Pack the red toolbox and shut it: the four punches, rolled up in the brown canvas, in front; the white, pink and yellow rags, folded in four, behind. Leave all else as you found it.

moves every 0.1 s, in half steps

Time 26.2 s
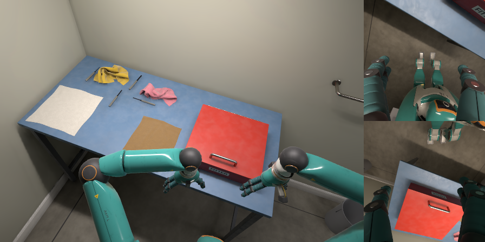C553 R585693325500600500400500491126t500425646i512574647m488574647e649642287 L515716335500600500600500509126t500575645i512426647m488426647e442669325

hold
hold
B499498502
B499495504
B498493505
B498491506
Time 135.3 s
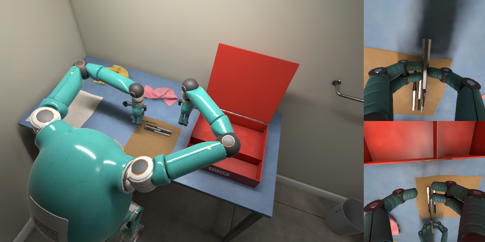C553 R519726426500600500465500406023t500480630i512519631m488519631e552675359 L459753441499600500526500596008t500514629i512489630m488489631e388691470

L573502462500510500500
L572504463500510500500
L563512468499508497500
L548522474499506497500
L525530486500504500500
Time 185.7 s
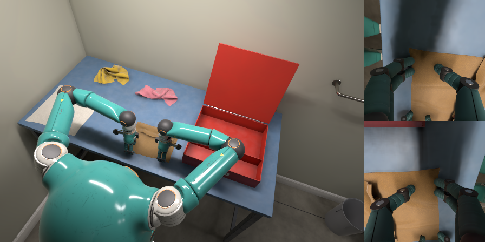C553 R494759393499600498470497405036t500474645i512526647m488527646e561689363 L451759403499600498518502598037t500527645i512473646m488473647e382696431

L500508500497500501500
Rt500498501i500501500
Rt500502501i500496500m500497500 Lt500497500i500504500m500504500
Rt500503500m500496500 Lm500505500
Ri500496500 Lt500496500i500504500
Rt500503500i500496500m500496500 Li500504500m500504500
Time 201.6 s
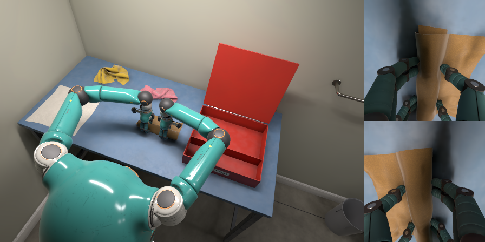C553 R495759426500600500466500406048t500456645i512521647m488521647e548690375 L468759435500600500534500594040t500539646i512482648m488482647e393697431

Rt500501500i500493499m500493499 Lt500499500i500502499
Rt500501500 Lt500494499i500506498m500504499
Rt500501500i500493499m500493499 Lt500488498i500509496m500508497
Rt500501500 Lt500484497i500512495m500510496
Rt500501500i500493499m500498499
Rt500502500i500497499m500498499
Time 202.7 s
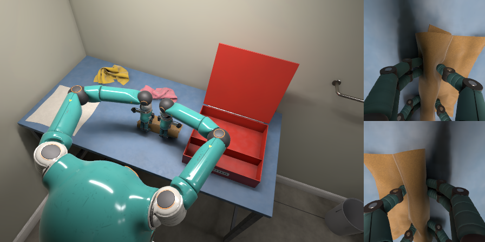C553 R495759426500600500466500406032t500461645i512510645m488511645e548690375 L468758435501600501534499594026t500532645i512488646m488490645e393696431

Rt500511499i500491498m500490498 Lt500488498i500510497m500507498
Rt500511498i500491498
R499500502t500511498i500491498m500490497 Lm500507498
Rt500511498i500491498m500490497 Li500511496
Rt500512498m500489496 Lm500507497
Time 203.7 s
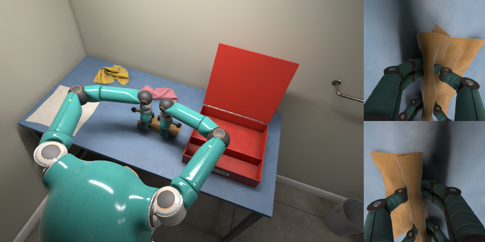C553 R494759426500600500466500406012t500471644i512500644m488501644e548690375 L468758435500600501534499594013t500525643i512494645m488495644e393696431

Rt500509499i500493498m500492498 Lt500492498i500508497
Ri500492497m500492497 Lm500507498
Rt500510498m500492497 Li500509497
Rm500491497
Rt500510498i500492497 Lt500491499
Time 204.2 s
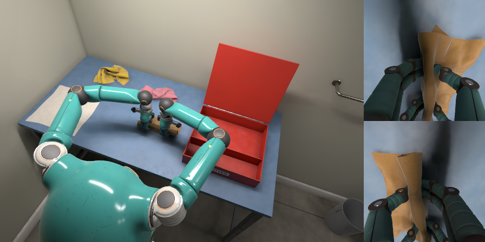C553 R494758426500600501466501406010t500472644i512499645m488500645e548690375 L468758435500600501534499594013t500525643i512495646m488495645e393696431

Ri500491496m500491496 Lm500507497
Rt500510498m500491496 Lt500491498
Lt500490498i500510496m500508497
Rt500510498
hold
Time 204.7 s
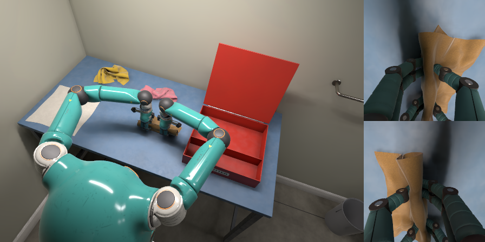C553 R494758426500600501466501406007t500474644i512498645m488499646e548690375 L468758435500600501534499594013t500525644i512494646m488495646e393696431

hold
Lm500509496
Lt500489497
hold
hold
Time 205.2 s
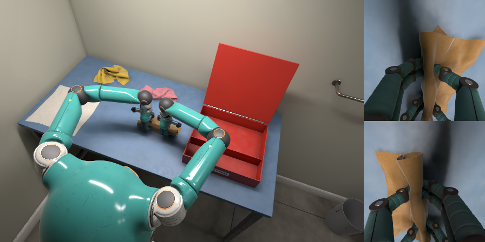C553 R494758426500600501466501406007t500474644i512498645m488499646e548690375 L468758435501600501534499594013t500525644i512494646m488495646e393696431

R503504499496500500500 L499506502i500511496
R503500499 L499500502495500502500
R503492499495500502500 L500492500494500503500
R503484499493500501500 L500484500494500503500
R503478499493500501500 L498480499495500502500m500509496
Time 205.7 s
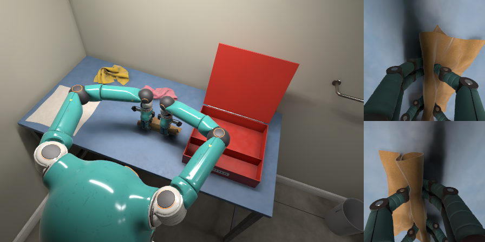C553 R495756426499600497466497406006t500474644i512498645m488498646e548689375 L468756435499600497534503594012t500525644i512495647m488495646e394695431

R499478497494500503500 L496478498495500502500
R498480495494500503500t500510497 L497478496494500503500
R499482493492500502500 L497480494491500504500
R498482490492500502500 L496482491489500503500
R497482489492500502500 L494482490491500504500
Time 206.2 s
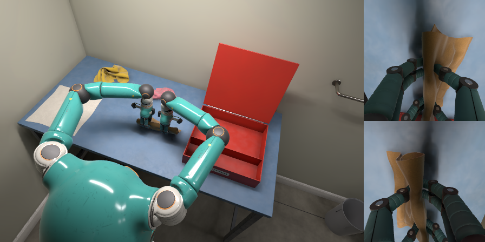C553 R494751424496599490466489406006t500474644i512498645m488498646e547687376 L467750434497599490534511593012t500525645i512495647m488495646e395693431

R497484489492500502500 L496482491491500504500
R497484489492500502500 L496482491491500504500
R498484490492500502500 L495482488491500504500
R497482489492500502500 L494482490492500502500
R497484489492500502500 L496484491492500502500
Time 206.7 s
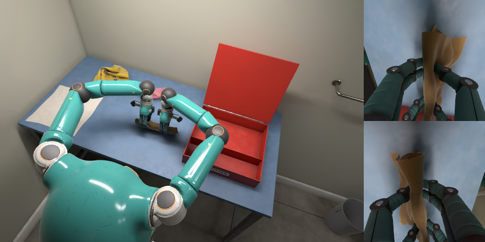C553 R493746421494598482467481408006t500474644i512498645m488498645e546686376 L466746431494598482534519592012t500525645i512496647m488495646e396692431

R498486490492500502500 L495486493492500502500
R499490493495500502500 L497488494494500503500
R500492496495500502500 L497490496496500503500
L497494496
R501498498 L498498499
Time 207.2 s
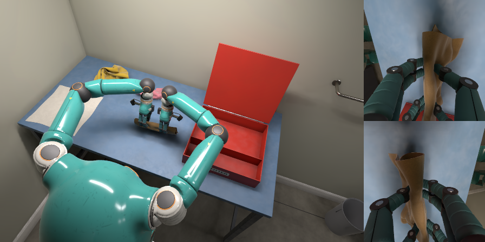C553 R492744420492597477467475409006t500474644i512498645m488498646e545686376 L466743429492597478534524591012t500525645i512496647m488496646e397691431

hold
hold
hold
R498498495497500501500 L496496495495498502500
R497496489492500502500 L494494490491498504500
R494492481488502505500 L492494485487500507500
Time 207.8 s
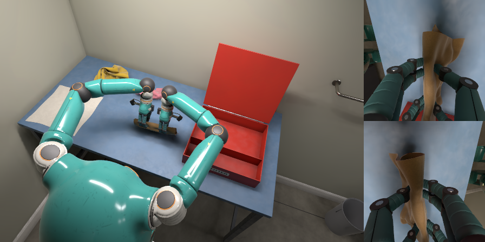C553 R492743418490596474468472410006t500474644i512498645m488498645e545686376 L465742428491596474533528590012t500525645i512496647m488496646e397691431

R493492478486502504500 L492492482486500506500
R494490477484500505500 L491490479483500507500i500510495e504494500
R494490477483500507500e496498503 L491490479483500507500e504490500
R494492477483500507500 L491490479483498507500e503490499
R493490478484500505500 L491492479483498507500e503492499
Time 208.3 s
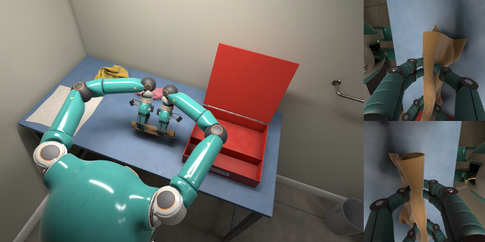C553 R490741412485591460469457415006t500475644i512498645m488498646e545686377 L463740422486591460531542585012t500525645i512496647m488496646e398690431

R493492476484500505500 L491492479482500508500e505494498
R493492476484500505500 L489492478483500507500e504496500
R494494474484500505500 L490494476485500508500e501490498
R492498473484502505500 L488498476485500508500e500496500
R493500471484500505500 L489498474483500507500
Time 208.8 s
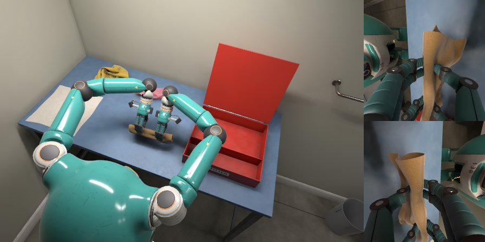C553 R487739405481583447471444422006t500475644i512498645m488498646e544688377 L461738415481583447528556578012t500526645i512496647m488496646e399688430

R491502470483500507500 L487502473483500507500
R490500472486500506500t500509498 L488500471484500505500t500490497i500508496m500507497
R490502472486500506500 L490502472486500506500t500495499i500505499m500505499
R492510480488500505500i500494497 L492510477488500505500
R495516488492500502500 L495516484491500504500t500503504i500495504m500496504
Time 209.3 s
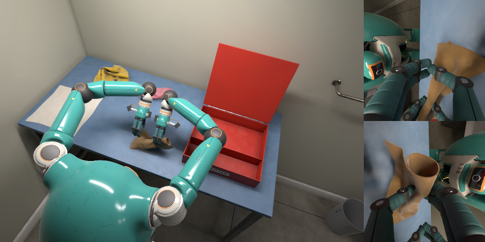C553 R485740398477574437474433431005t500475644i512497645m488496645e545693377 L458739408477573436525568569000t500514642i512505643m488504643e398692431

L498512492t500502504i500491504m500492504
Lt500500503
Lt500496501i500495501
Lt500494500
Lt500494500m500499500
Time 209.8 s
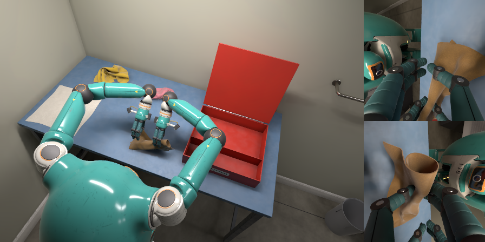C553 R484741397476573436475431432004t500475644i512497645m488496645e545694377 L458740407476572435524570568000t500513646i512497647m488497647e398694431

Lt500494500
Lt500494500
L500500500501500498500t500499499m500500499
R500498500503500499500 L503502499502498492500t500510500i500490501m500490501
R499498497508500498500 L504502500505498487500t500524500i500474501m500474501
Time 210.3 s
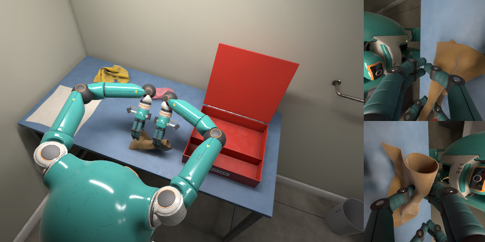C553 R484741397477573436474432431004t500475644i512497645m488496645e545694377 L458740407478573435525568568000t500510646i512494647m488494647e397694431

R499498497514500496500 L508504502508496481500t500532500i500469500m500469500
R499500497514500494500 L509506500508496477500i500472499m500473499
R499500497514500494500 L509506500509496475500
R499498497514500496500 L511506501509496475500i500492499
R499498497515500497500 L510506503509494475500
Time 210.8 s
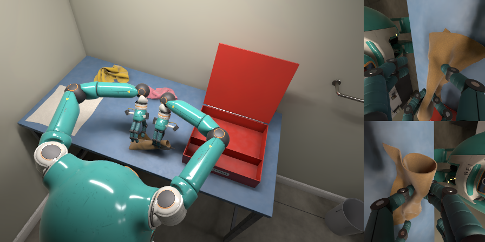C553 R484742397480582446471442423004t500475644i512496645m488497645e548690375 L461742407496580441536556574064t500541646i512460647m488461647e389694431

R499500497516500495500t500510497 L509506500509494475500
R498498499514500494500 L509506500510496476500m500499500
R499498497514498494500 L511506501509496475500
R499500497516500495500 L511508501509496475500
R499498497516500495500 L508508502509494475500
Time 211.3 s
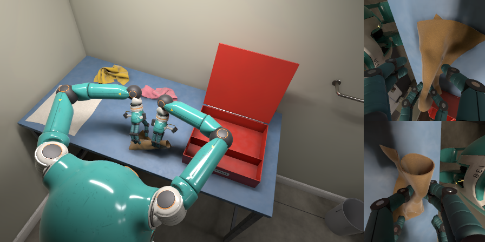C553 R484742396485590458469456416004t500475644i512495644m488497645e550687373 L464744408518584448544540580065t500542646i512459647m488459647e380696431

R499498497514500496500 L506506501508496477500
R499498497511500497500 L507506499507496479500
R500500500509500496500 L508504502507496483500
R500500500508500498500 L504504500504498488500
hold
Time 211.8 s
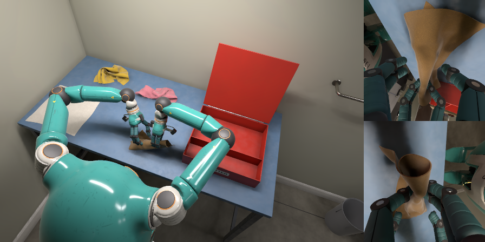C553 R484742396488594468468466412004t500475645i512495644m488497645e551685372 L466746408533582454547527584065t500542646i512459647m488459647e372698429

L500500500501500498500
hold
hold
R500498500
hold
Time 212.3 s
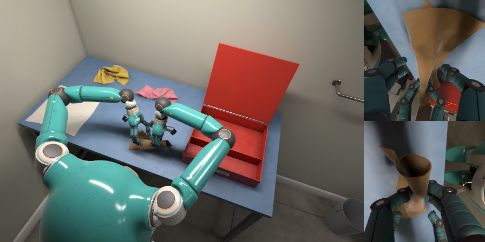C553 R484742396488594468468466412004t500475645i512495644m488497645e552685372 L466746408534582455547527584065t500542646i512459647m488459647e372698429

hold
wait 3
L506514492
L513528484
L515534481
L515534481
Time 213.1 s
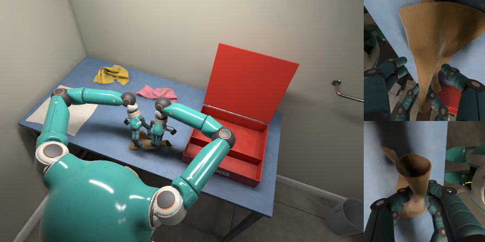C553 R484742396488594468468466412004t500475645i512495644m488497645e552685372 L469750406534582455547527584065t500542646i512459647m488459647e374701429

L514532482
L513530484
L507520490
hold
hold
hold
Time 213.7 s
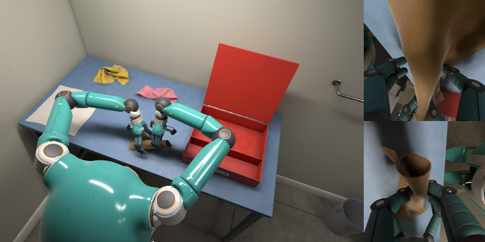C553 R484742396488594468468466412004t500475645i512495644m488497645e552685372 L471756402534582455547527584065t500542646i512459647m488459647e377704430

Lt500496500i500504500m500504500
Lt500495500i500505500m500505500
Lt500495500i500505500m500505500
Lt500495500i500505500m500505500
Lt500495500i500505500m500505500
Lt500495500i500505500m500505500
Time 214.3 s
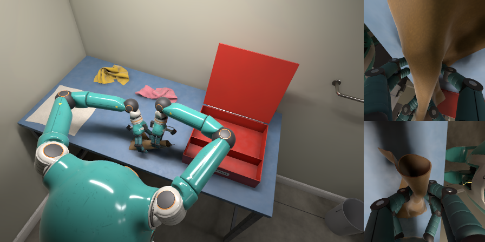C553 R484742396488594468468466412004t500475644i512495644m488497645e552685372 L471756403534582455547527584052t500535646i512466647m488466647e376704430

Lt500495500i500505500m500505500
Lt500495500i500505500m500505500
Lt500495500i500505500m500505500
Lt500494500i500505500m500505500
Lt500494500i500505500m500505500
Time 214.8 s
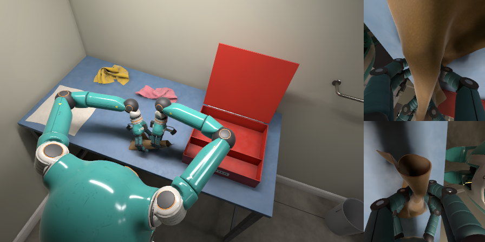C553 R484742396488594468468466412004t500475644i512495644m488497645e552685372 L471756403534582455547527584037t500527646i512473647m488473647e376704430

Lt500494500i500505500m500505500
Lt500494500i500505500m500505500
Lt500494500i500506500m500505500
Lt500494500i500506500m500505500
Lt500494500i500506500m500506500
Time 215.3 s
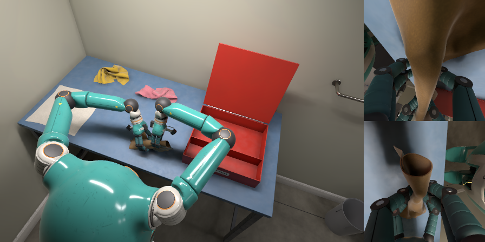C553 R484742396488594468468466412004t500475644i512495644m488497645e552685372 L471756403534582455547527584023t500519646i512478647m488480647e376704430

Lt500494499i500507499m500506499
Lt500496499i500507499m500507499
Lt500498499i500508499m500507499
Lm500507499
Lt500498499i500508499m500507499
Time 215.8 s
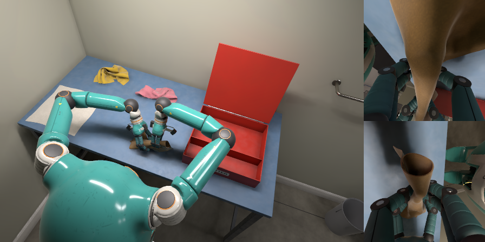C553 R484742396488594468468466412004t500475644i512495644m488497645e552684372 L471757402534582455547527584018t500518646i512483648m488483648e377704430

Li500508499m500508499
Li500508499m500508499
Lt500497499i500509498m500508498
Lt500497499i500509498m500509498
Lt500497499i500504498m500509498
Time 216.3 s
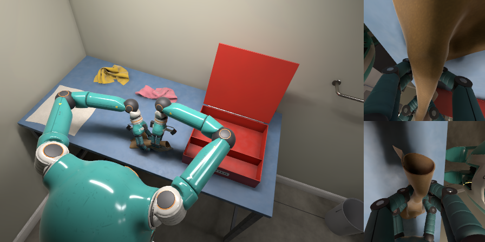C553 R484742396488594468468466412004t500475644i512496645m488497645e552684372 L471757402534582455547527584015t500520646i512488648m488488648e377704430

Li500504498m500504498
Lt500490497i500508497m500508497
Lt500484494i500513495m500512494
Lt500482492i500515493m500515493
Lt500485494i500514494
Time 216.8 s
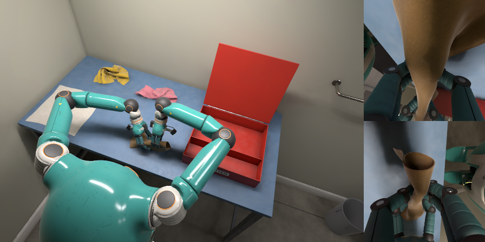C553 R484742396488594468468466412004t500475644i512496645m488497645e552684372 L471757402534582455547527584002t500512644i512494646m488492646e377704430

hold
hold
hold
hold
hold
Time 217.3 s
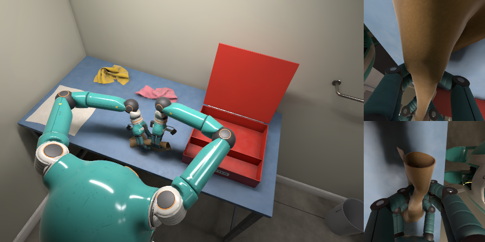C553 R484742396488594468468466412005t500475644i512497645m488497645e552684371 L471757402534582455547527584000t500510643i512496645m488494645e377704430

L500496500
L500494500
hold
hold
hold
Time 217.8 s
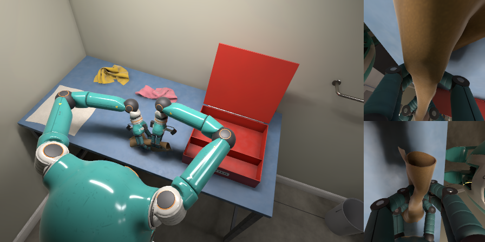C553 R484742396488594468468466412005t500476644i512497645m488497645e552684371 L471756402534582455547527584000t500510643i512497645m488494645e377704430

hold
hold
hold
hold
hold
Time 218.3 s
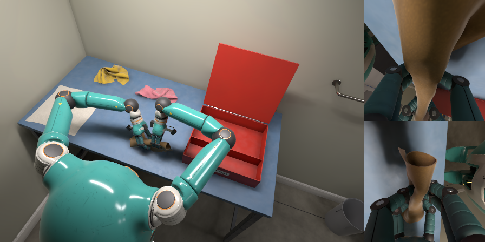C553 R484742396488594468468466412005t500475644i512497645m488497645e552684371 L471756402534582455547527584000t500510643i512497645m488494645e377704430

hold
hold
hold
hold
hold
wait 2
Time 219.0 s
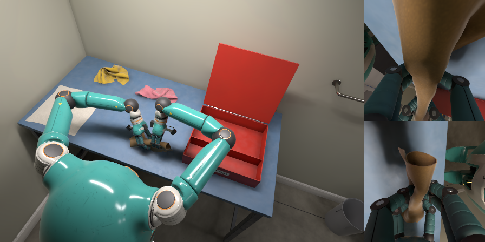C553 R484742396488594468468466412005t500475644i512497645m488497645e552684371 L471756402534582455547527584000t500510643i512497645m488494645e377704430

hold
hold
hold
hold
hold
hold
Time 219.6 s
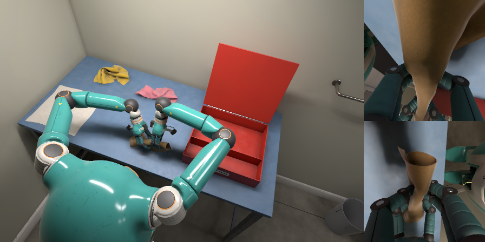C553 R484742396488594468468466412005t500475644i512497645m488497645e552684371 L471756402534582455547527584000t500510643i512497645m488494645e377704430

hold
Lm500510496
hold
hold
Lt500491497
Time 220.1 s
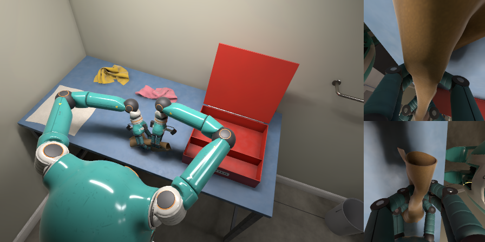C553 R484742396488594468468466412005t500475644i512498645m488497645e552684371 L471756402534582455547527584000t500510643i512497645m488494646e377704430

hold
Lt500491496
Lt500491496i500508497
hold
hold
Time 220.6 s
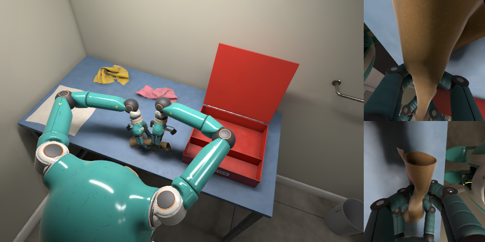C553 R484742396488594468468466412005t500475644i512498646m488497645e552684371 L471756402534582455547527584000t500509643i512497645m488494646e377704430

hold
hold
hold
hold
Lm500511496
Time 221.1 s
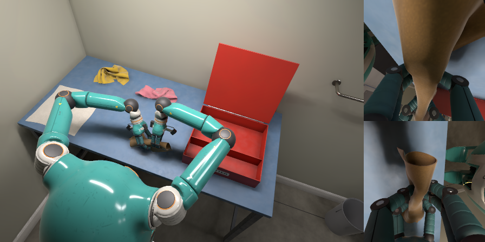C553 R484742396488594468468466412005t500475644i512498646m488497645e552684371 L471756402534582455547527584000t500509643i512497645m488494646e377704430

hold
hold
Lt500490496i500509496
hold
hold
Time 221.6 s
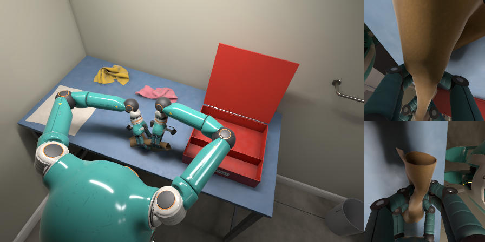C553 R484742396488594468468466412005t500475644i512498646m488497645e552684371 L471756402534582455547527584000t500509643i512497645m488494646e377704430

R500498500 L496492498497500505500m500511495
R500496500498500499500 L495484497496502512500
R500494500 L495480497500502513500
R499496497 L494480499504500514500
R499494497 L493476501506500514500
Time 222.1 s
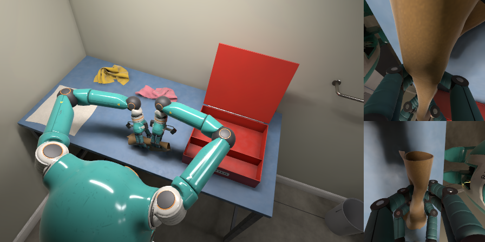C553 R484741396488594468468466412005t500476644i512498645m488498646e551684372 L470753402525586455545531584000t500509643i512497645m488495646e380701430

R499492497 L495472502507500513500
R499492497 L496472500505500512500
R499492497 L494474499503500511500
R499490497 L496474500503500511500
R498488495 L496476498503500511500
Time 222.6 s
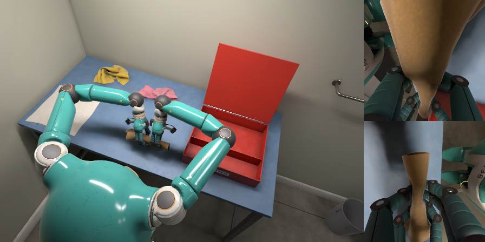C553 R483738395488594468468466412005t500476644i512497645m488498646e551682371 L468746402515589458542533585000t500509643i512498645m488495646e384694431

R498486492 L496476495504500509500
R497484489 L493476492503500506500
R496482486 L493474487502500505500
R495482484 L493474487502500505500
R495482484 L492476485502500505500
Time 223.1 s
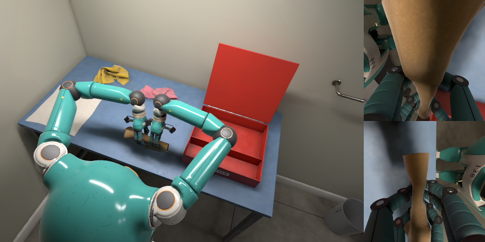C553 R482733392488594468468466412005t500476644i512497645m488498646e552680370 L467740399509591460540533586000t500509643i512498645m488495646e387689431

R495484484 L492478485
R495486484 L492482485
R495488484 L493484487e496484498
R495490484 L493486487
R496492486 L493488487
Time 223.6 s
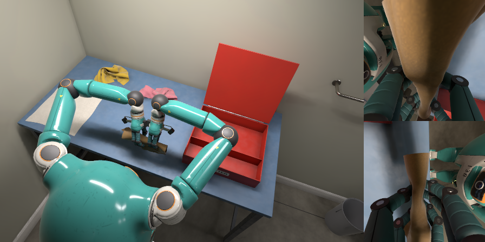C553 R481729388488594468468466412005t500476644i512497645m488498646e552678370 L465737395508591460539534586000t500509643i512498645m488495646e386686431

R496492486 L495488488
R496494486 L495490488
R498496487 L495492488
R497496489 L496492491
R497496489 L496494491
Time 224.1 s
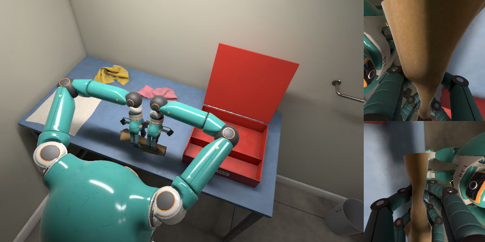C553 R480728385488594468468466412005t500476644i512497645m488498646e552677369 L464735392508591460539534586000t500509643i512498645m488495646e386685430

R497498489 L495494493
hold
hold
hold
hold
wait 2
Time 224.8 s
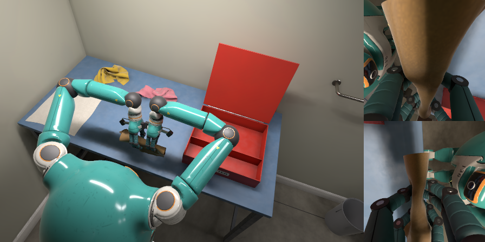C553 R479728384488594468468466412005t500476644i512497645m488498646e553676369 L463735391508591460539534585000t500509643i512498645m488495646e385684430

hold
hold
hold
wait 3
L500498500
hold
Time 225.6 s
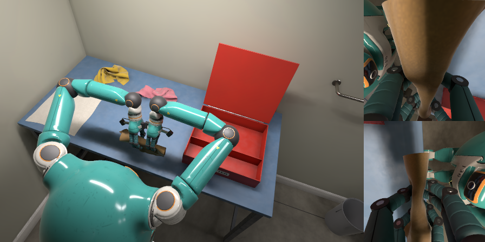C553 R479728384488594468468466412005t500476644i512497645m488498646e553676369 L463735391508591460539534586000t500509643i512498645m488495646e385684430

hold
hold
hold
hold
hold
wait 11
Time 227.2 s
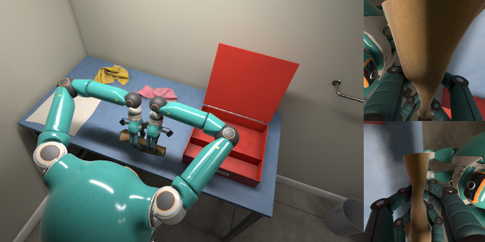C553 R479728384488594468468466412005t500476644i512497645m488498646e553676369 L463735391508591460539534585000t500509643i512498645m488495646e385685430

hold
hold
hold
hold
hold
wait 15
